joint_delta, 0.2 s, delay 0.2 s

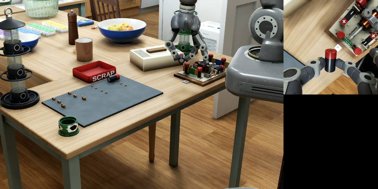R joints 13 13 -19 134 2 38 114, 395 -184 875, 5 1 -100, -96 -27 -5, 18, tips 0 -23 175, 30 94 176, 0 19 178, -30 95 176. Torso joints 700. Base. Camera -20 1280 1403, 34 -84 -42, -93 -37 1

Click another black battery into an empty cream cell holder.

R543459394575539439668485t500522490i500500500m500465482r500499500 B500500500
